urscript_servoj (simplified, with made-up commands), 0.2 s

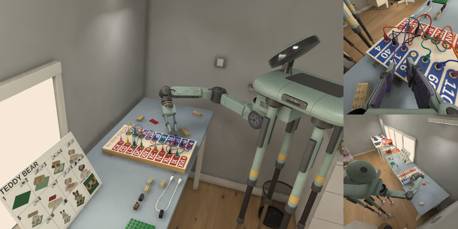R joints 9 90 -87 76 -45 96 -88, 594 348 864, -69 23 -69, 36 93 -4, 26. Torso joints 597. Base. Camera -531 1322 1749, 67 -57 -47, -62 -78 7
servoj([0.1656, 1.5628, -1.5122, 1.3274, -0.7806, 1.6695, -1.5311])
rq_move(199)
set_torso([0.597])
set_base([0.000, 0.000, 0.0000])

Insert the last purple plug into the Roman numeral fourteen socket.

servoj([0.2332, 1.6340, -1.5337, 1.4405, -0.8659, 1.6037, -1.4655])
set_base([0.000, 0.000, 0.0002])
